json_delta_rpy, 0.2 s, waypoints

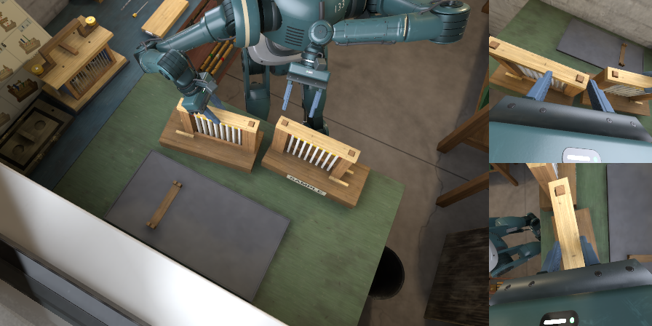R 314 -342 1062, 27 45 -85, 86 -51 0, 36. L 372 -119 1103, 65 -38 -66, -50 -87 0, 68. Base. Camera 825 -391 1907, -37 10 -92, 22 98 1

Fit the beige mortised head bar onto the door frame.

{"right": {"position": {"x": 0.4, "y": 1.8, "z": 0.0}, "rotation": {"roll": -0.6, "pitch": 0.7, "yaw": 0.5}, "grip": 0.01}, "left": {"position": {"x": -0.8, "y": 0.3, "z": -0.4}}}
